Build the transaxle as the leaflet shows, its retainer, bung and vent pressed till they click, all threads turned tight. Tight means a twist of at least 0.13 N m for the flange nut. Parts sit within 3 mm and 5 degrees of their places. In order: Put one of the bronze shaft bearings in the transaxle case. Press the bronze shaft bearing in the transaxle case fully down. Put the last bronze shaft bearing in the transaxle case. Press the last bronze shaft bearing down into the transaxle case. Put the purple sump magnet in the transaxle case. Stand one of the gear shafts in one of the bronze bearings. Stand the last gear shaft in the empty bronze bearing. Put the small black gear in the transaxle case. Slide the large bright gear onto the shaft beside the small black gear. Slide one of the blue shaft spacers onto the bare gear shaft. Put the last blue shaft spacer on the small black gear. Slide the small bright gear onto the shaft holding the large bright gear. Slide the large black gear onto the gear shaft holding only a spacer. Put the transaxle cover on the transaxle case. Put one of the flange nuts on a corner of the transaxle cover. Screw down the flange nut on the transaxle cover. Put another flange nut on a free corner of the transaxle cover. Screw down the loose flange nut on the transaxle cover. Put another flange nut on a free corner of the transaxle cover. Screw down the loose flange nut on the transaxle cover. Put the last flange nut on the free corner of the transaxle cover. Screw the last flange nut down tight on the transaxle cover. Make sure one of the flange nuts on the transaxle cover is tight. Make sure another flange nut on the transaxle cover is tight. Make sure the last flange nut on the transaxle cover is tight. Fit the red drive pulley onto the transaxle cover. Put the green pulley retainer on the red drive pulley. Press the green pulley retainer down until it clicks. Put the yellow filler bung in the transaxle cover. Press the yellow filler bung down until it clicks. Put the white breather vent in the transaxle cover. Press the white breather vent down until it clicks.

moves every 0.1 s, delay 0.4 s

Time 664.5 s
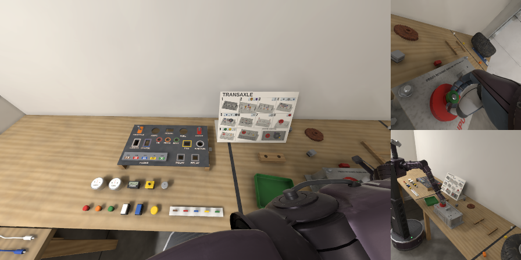C549 R659631292500600500597500523023t512522604i520558605m505558605r492534554l482533549e606530267 E480550

hold
hold
hold
hold
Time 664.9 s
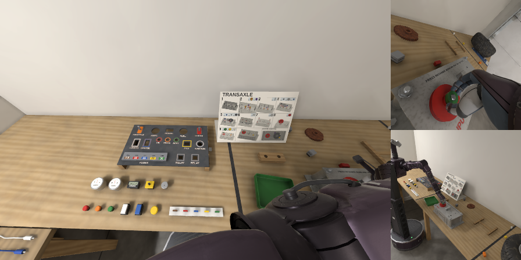C549 R659630292499600500597501523023t512521604i520558605m505558605r492534552l482533547e606529267 E480550

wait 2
Rt500502500i500498500m500499500
Rt500501500i500501500m500500501
Rt500498500i500502500m500502500
Rt500496500i500504500m500504500
R499499500t500495500i500504500m500505499
Ri500504500r500500501l500500501
Rr500500502
hold
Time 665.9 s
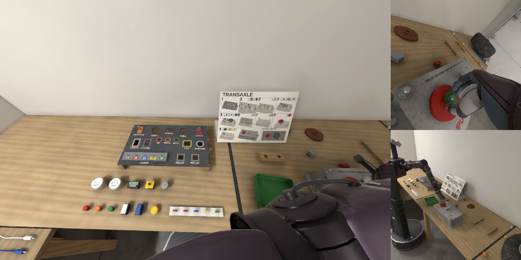C549 R659629292500600500597500523026t512521604i520559606m505559606r492535551l482534546e606528267 E480550

R498494500t500499500l500500501
R498485500r499500502l500500501
R498479500l500500501
R499480500l500500501
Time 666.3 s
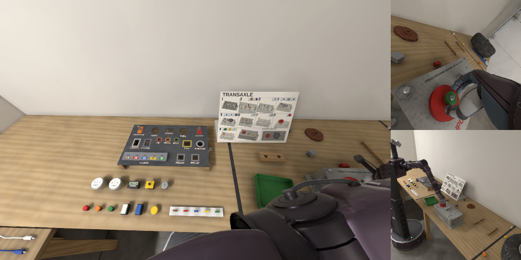C549 R659629292500600500597500523035t512516604i520564606m505564605r492534553l482534547e606528267 E480550

R499486501
Rr500499501
Rl500499501
hold
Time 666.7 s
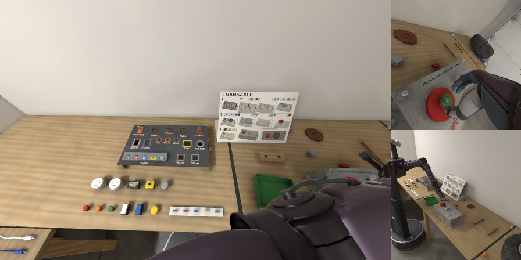C549 R659623292500600500597500523035t512516604i520564606m505564605r491534554l482534548e605524267 E480550

hold
R489499506500497500500t501499500
R479499515500494500500
R469499524500491500500
R463499529500489500500
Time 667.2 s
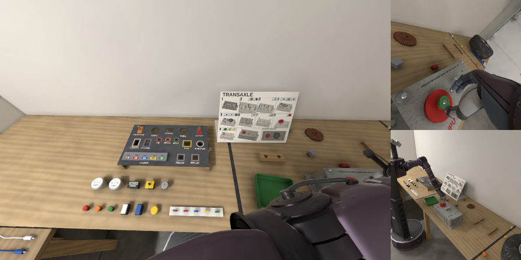C549 R659621292500600500597500523035t512516604i520564606m505564605r491534556l482533550e603521267 E480550

R458500532500487500500e496495507
R457500533500486500500
R457500534500486500500
R457500534500487500500
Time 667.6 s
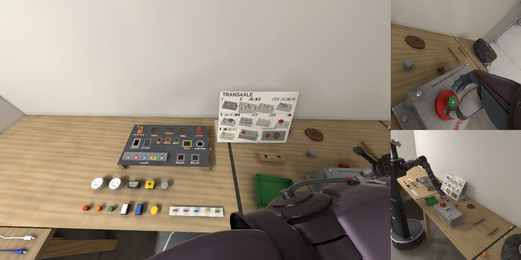C549 R654621296499600500596501529036t513515604i520564606m505564605r491533556l482533550e603520267 E480550

R456500534500487500500
R456500534500486500500
R457500534500486500500
R458499533501487501500e498508514
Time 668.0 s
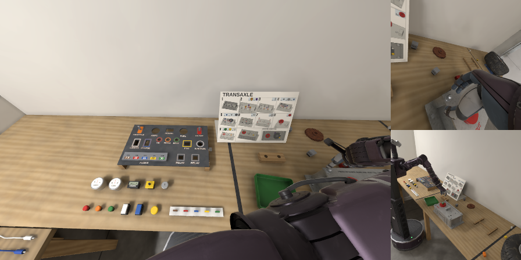C549 R637621310500600500588500547036t513515604i520564606m505564605r491533556l482533550e601518270 E480550

R457500533501487501500e498510516
R458500533500487500500
R460500531500487500500
R465499527500489500500
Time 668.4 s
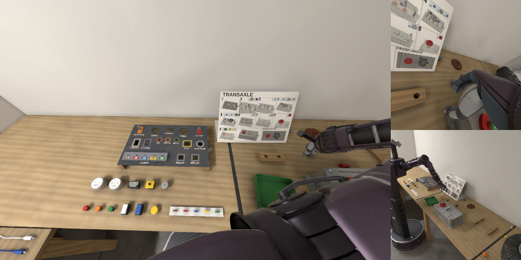C549 R617621326501600499576500565036t513515604i520564606m505564605r491533556l482533550e601520275 E480550

R472499521501491501500
R478500516501493501500
R485500511500495500500
R490499507500497500500
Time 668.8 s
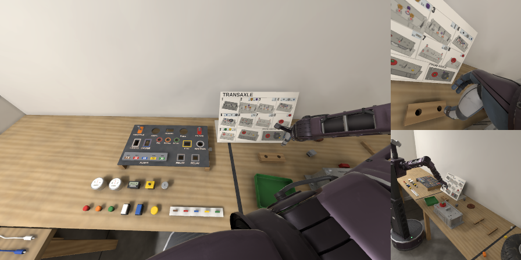C549 R599621340501600499562500578036t513515604i520564606m505564605r491533556l482533550e600525281 E480550

R493499505
R495500503500499500500
hold
hold
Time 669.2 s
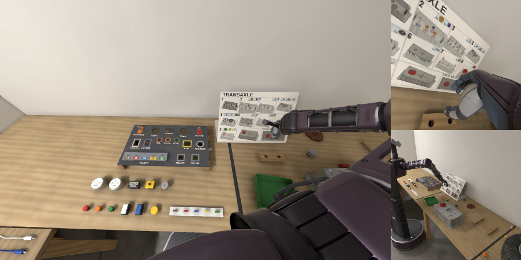C549 R590621347500600499553501585036t513515604i520564606m505564605r491533556l482533550e601531283 E480550

hold
hold
R499499499
hold
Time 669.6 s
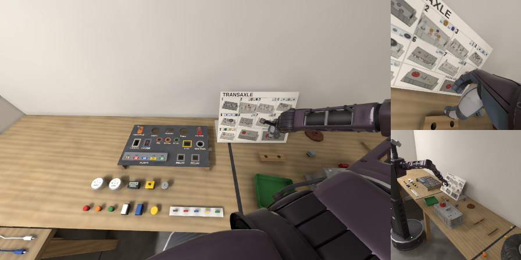C549 R588621349500600499552501586036t513515604i520564606m505564605r491533556l482533550e601533284 E480550

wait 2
B497497500
B490489500
B479478500
B470468501
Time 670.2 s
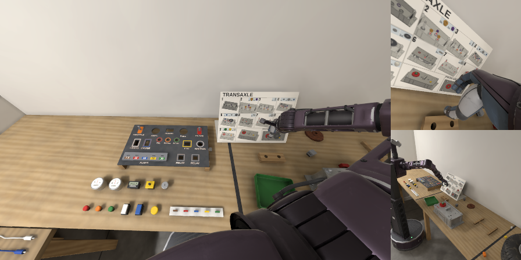C549 R588621348500600499552501586036t513515604i520564606m505564605r491533556l482533550e601532284 E480550

B464462501
B462459500
B464461500
B469467500
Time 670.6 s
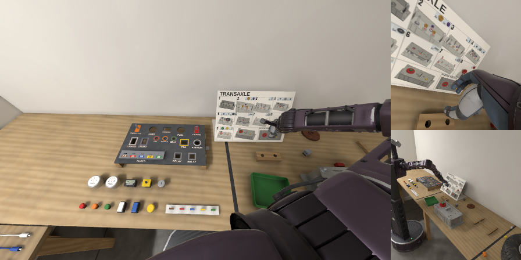C549 R589621348501600499552501585036t513515604i520564606m505564605r491533556l482533550e601532284 E480550

B478476501
B488487500
hold
B500498500
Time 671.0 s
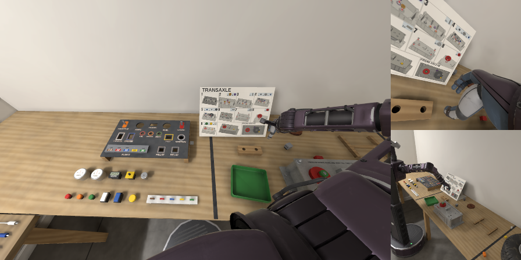C549 R588621349500600499552501586036t513515604i520564606m505564605r491533556l482533550e598532285 E480550

B499493501
B497487500
B495483500
B494479500
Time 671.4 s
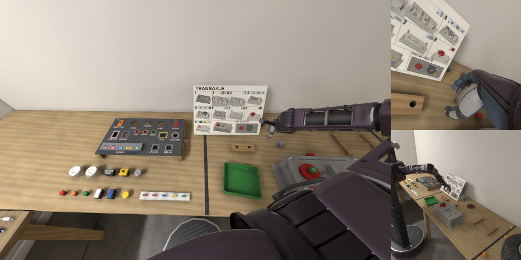C549 R587621349500600499552501586036t513515604i520564606m505564605r491533556l482533550e600532284 E480550

B493476500
B492473500
B491469500
B491466500
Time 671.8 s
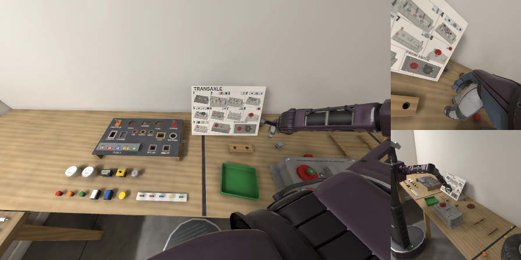C549 R588621349500600499552501586036t513515604i520564606m505564605r491533556l482533550e600532284 E480550

B490461500
B489458501
B488457501
B487453500
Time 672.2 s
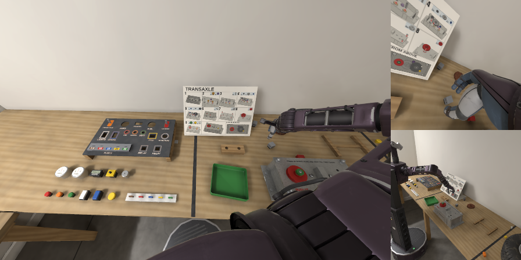C549 R588621348500600499552501586036t513515604i520564606m505564605r491533556l482533550e600532284 E480550

B487451500
B486449500
B485447500
R499499499 B485444500
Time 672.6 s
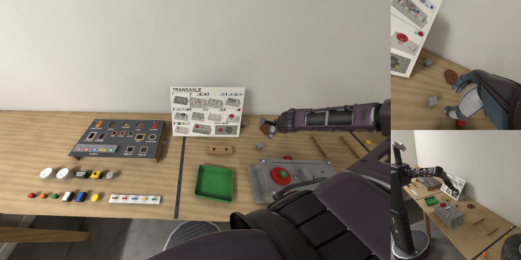C549 R588621348500600499552501586036t513515604i520564606m505564605r491533556l482533550e598532283 E480550

B485443501
B484441501
B484441500
B484440500
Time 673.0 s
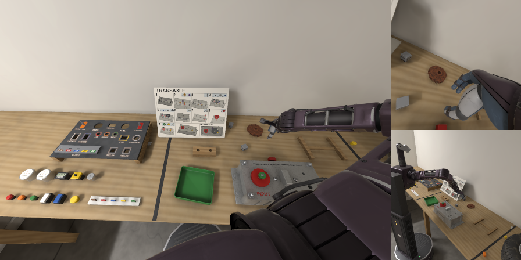C549 R588621348500600499552501586036t513515604i520564606m505564605r491533556l482533550e598532283 E480550

B483439500
B483439501
B483438501
B484438500
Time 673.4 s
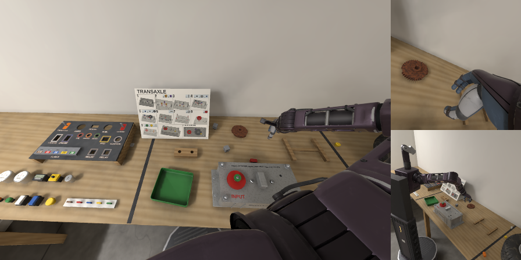C549 R588621348500600499552501586036t513515604i520564606m505564605r491533556l482533550e597532283 E480550

B484439500
B484441500
B484441501
B484443500
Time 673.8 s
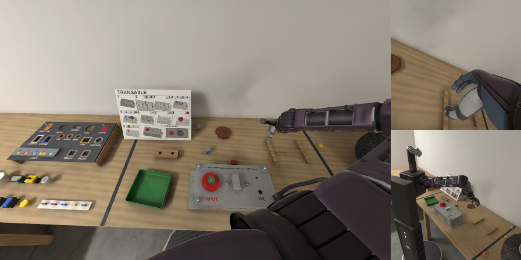C549 R588621348500600499552501586036t513515604i520564606m505564605r491533556l482533550e597532284 E480550

B484444500
B485446500
B486448501
B487450501
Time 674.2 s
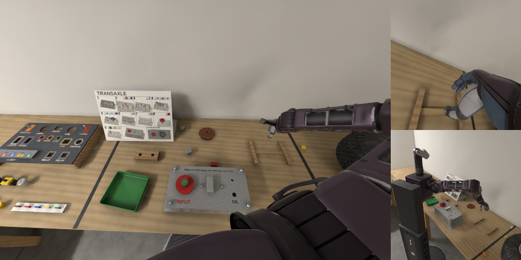C549 R588621348500600499552501586036t513515604i520564606m505564605r491533556l482533550e597532283 E480550

B487453500
B488455500
B489459500
B490462500
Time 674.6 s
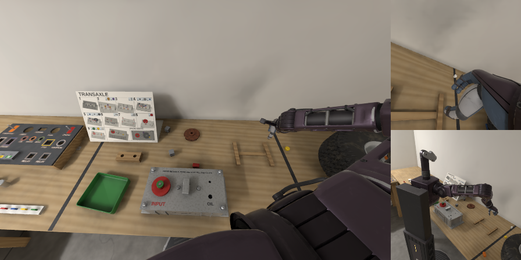C549 R588621348500600499552501586036t513515604i520564606m505564605r491533556l482533550e598532283 E480550

B490465500
B491468501
B492471500
B494475500
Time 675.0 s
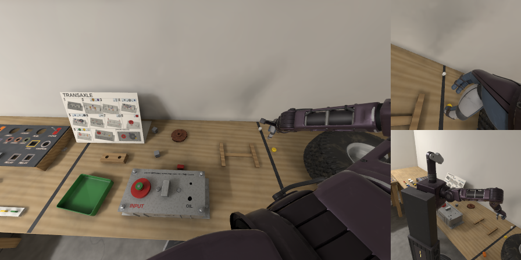C549 R588621348500600499552501586036t513515604i520564606m505564605r491533556l482533550e598532284 E480550

B495479500
B495483500
B496487500
B497491500
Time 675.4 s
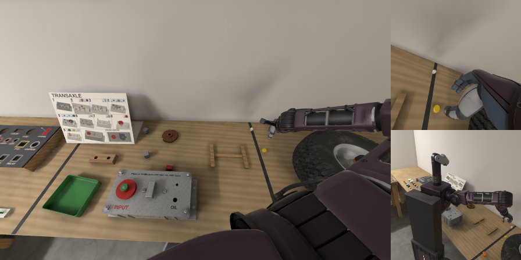C549 R588621348500600499552501586036t513515604i520564606m505564605r491533556l482533550e599532284 E480550

B499494500
hold
hold
hold
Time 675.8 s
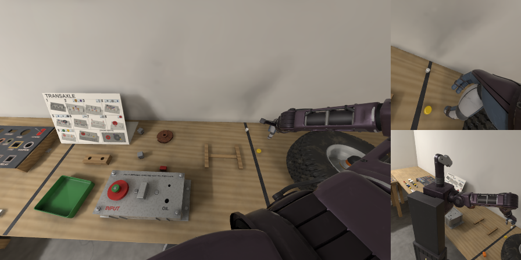C549 R588621348500600499552501586036t513515604i520564606m505564605r491533556l482533550e600532284 E480550

hold
hold
hold
hold
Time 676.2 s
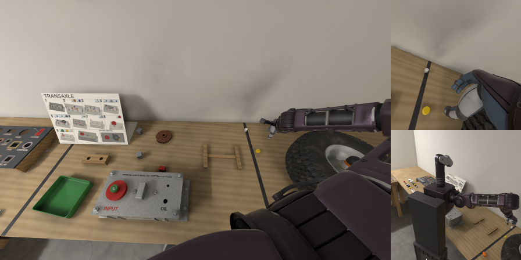C549 R588621348500600499552501586036t513515604i520564606m505564605r491533556l482533550e601532284 E480550

hold
R498509499
R498520499
R499531499
R498537499501501500500
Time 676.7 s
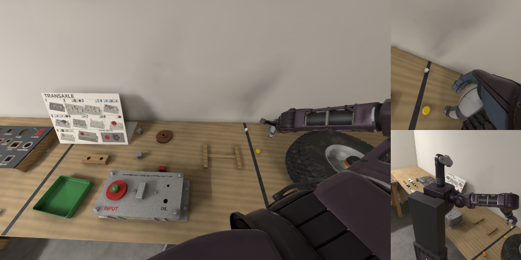C549 R588621348500600499552501586036t513515604i520564606m505564605r491533556l482533550e601532284 E480550

R498538498
R497534498
R498527498
R498520499
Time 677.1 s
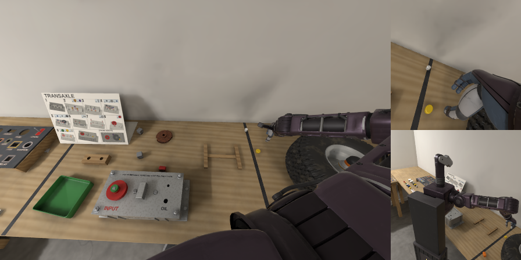C549 R588628348500600499552501586036t513515604i520564606m505564605r491533556l482533550e603541283 E480550

R498514500
R499509500
R499505500
R499502500
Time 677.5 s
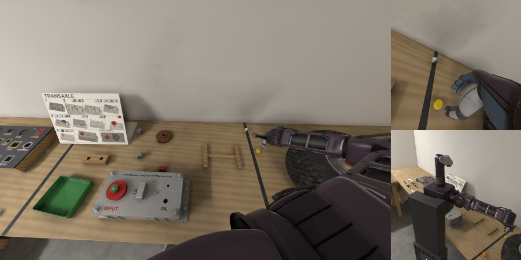C549 R587643348500600500553500585036t513515604i520564606m505564605r491533556l482533550e604559280 E480550

R499501499
hold
hold
hold
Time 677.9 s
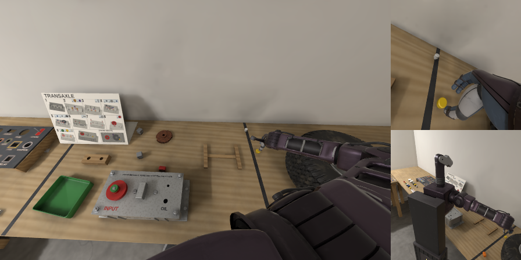C549 R587648348500600500553500585036t513515604i520564606m505564605r491533556l482533550e603565279 E480550

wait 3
R500508501
R500516501
R499520500
R499519500
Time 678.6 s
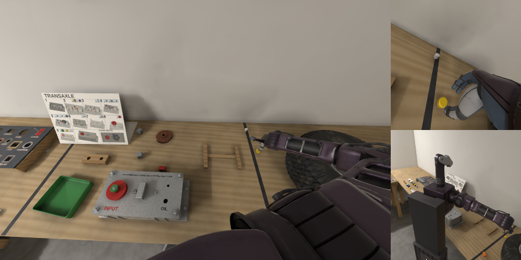C549 R587648347500600500553500585036t513515604i520564606m505564605r491533556l482533550e603566279 E480550

R499515500
R499510500
R499506500
R500504500
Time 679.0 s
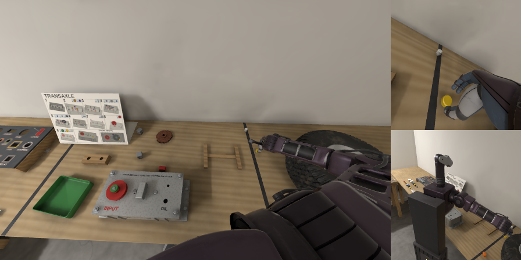C549 R588655348500600500553500585036t513515604i520564606m505564605r491533556l482533550e602572278 E480550

hold
R499500499
hold
hold
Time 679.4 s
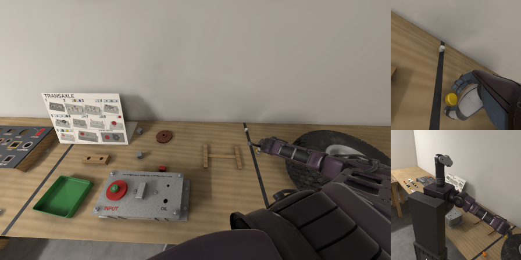C549 R588659348500600500553500585036t513515604i520564606m505564605r491533556l482533550e600577277 E480550

Rt500505500i499494500m500495500
hold
Ri500494500m500495500
Rt500504500i500494500m500495500
Ri500494500m500495500
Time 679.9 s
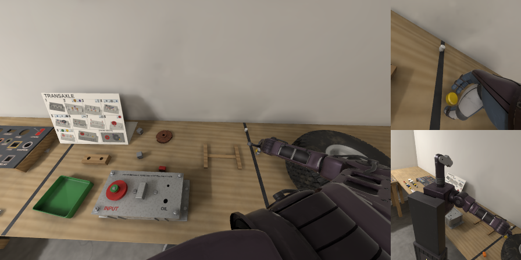C549 R588659348500600500553500585036t513515604i520564606m505564605r491533556l482533550e600577277 E480550

Rt500503500i500494500m500495500
Rt500499500i500497500m500495500
Ri500499499m500495500
Rt500505499i500496499m500499499
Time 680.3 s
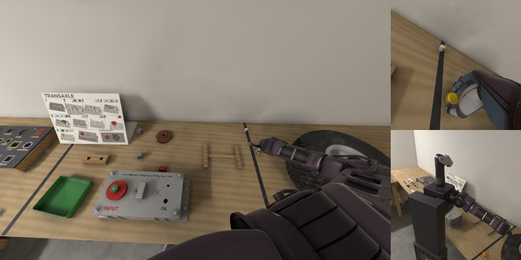C549 R588659348500600500553500585025t513520604i520557606m505558605r491533556l482533550e600577277 E480550

Rt501511498i499494498m500499498r500500498l501500499
Rt500509498i499496499m500500499l501500498
Ri499496499m500498499r500500497
Rl500500498
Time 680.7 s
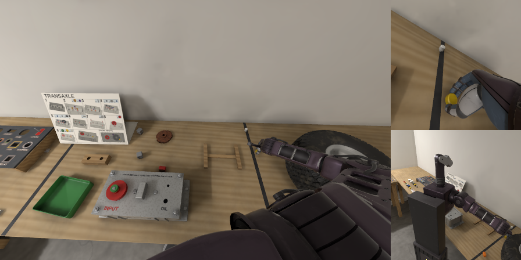C549 R588659348500600500553500585021t513519605i520553605m505552606r491533556l482533550e600577277 E480550

Rt501507499i499495499m500497499r500500498l500500498
Rr500500498
R499498500i499494498r500500498l501501498
R499488500r500501498
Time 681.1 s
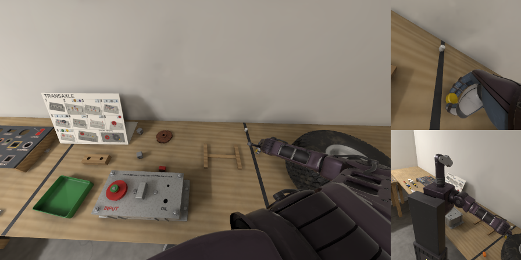C549 R588659348500600500553500585019t512521604i520553606m505554605r491533553l482533548e600577277 E480550

R499476500t501508498
R499462499r500501498l500501499
R499453499t501509498
R499451500l500501499
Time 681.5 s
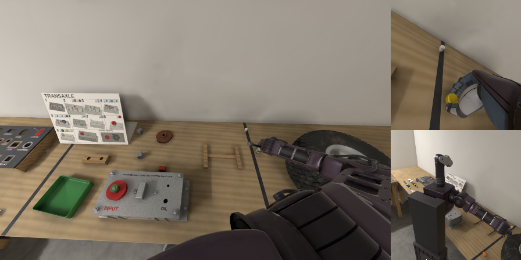C549 R588659348500600500553500585019t512521604i520552606m505553605r492533551l482534546e600577277 E480550

R499455500t502510498m500497499r500501499l500500499
R499463499r500501499
R499471499r500501499l500500499
R499480500500500500500i499494498r500501499
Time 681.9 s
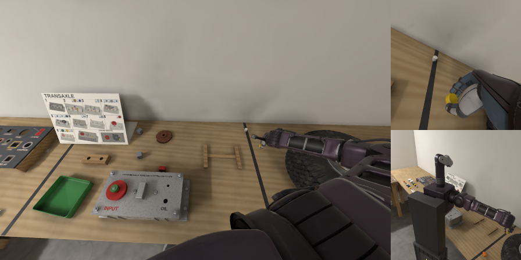C549 R588642348500600500553500585019t512521604i520552605m505553605r492534549l482535544e604562280 E480550

R499487500
R499492500
R499495499
hold
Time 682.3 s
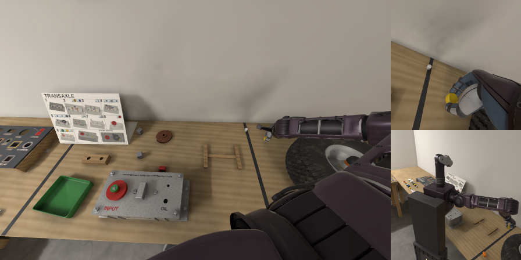C549 R588628348500600500553500585019t513521604i520552605m506553605r492535548l482535543e603540284 E480550

hold
hold
B500502500
B499508500
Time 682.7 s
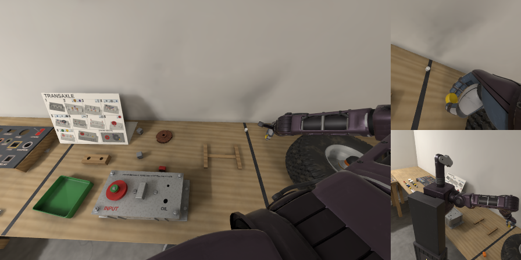C549 R587625348500600500553500585019t513521604i520552605m506553605r492536548l482535543e601536284 E480550

B498517500
B497526500
B497534500
B496542500
B495549500
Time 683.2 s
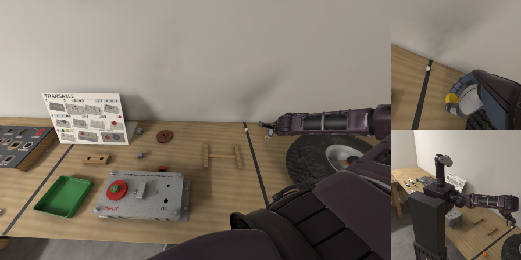C549 R587625348500600500553500585019t513521604i520552605m506553605r492536548l482535543e600535284 E480550

B494555499
B493561499
B493564500
B493567500
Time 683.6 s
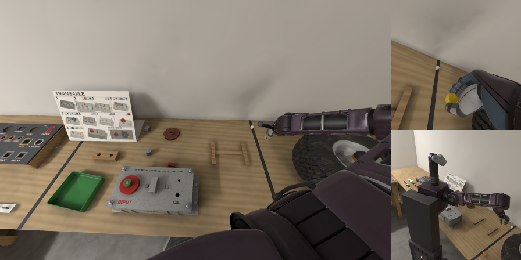C549 R587625348500600500553500585019t513521604i520552605m506553605r492536548l482535543e601535284 E480550

B493569500
B493571500
B493570500
B493568499
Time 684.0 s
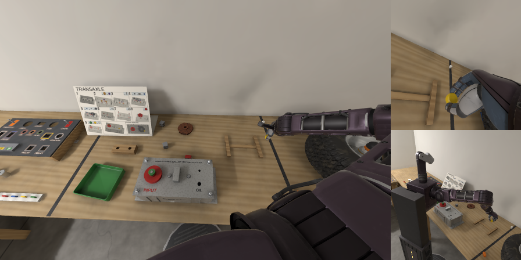C549 R587625348500600500553500585019t513521604i520552605m506553605r492536548l482535543e601535284 E480550

B493564499
R502501501 B493562500
B494556500
B495551500
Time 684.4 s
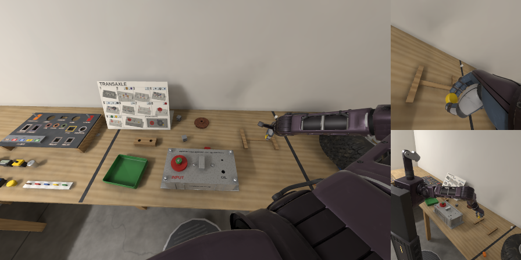C549 R587625348500600500553500585019t513521604i520552605m506553605r492536548l482535543e601536284 E480550

B495543500
Rt500509498 B496535500
B497528500
B498519500
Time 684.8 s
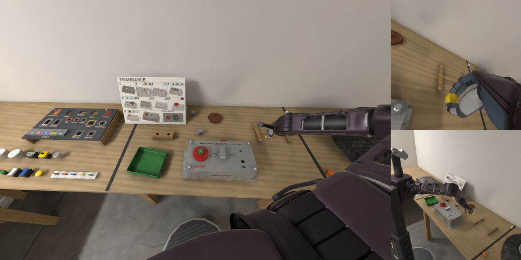C549 R588625348500600500553500585019t513521604i520552605m506553605r492536548l482535543e602536284 E480550

B499510500
hold
hold
hold
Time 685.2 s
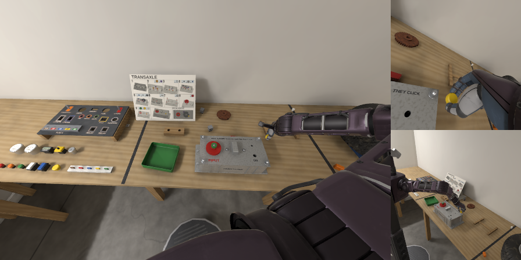C549 R588625348500600500553500585019t513521604i520552605m506553605r492536548l482535543e602536285 E480550

hold
hold
hold
hold
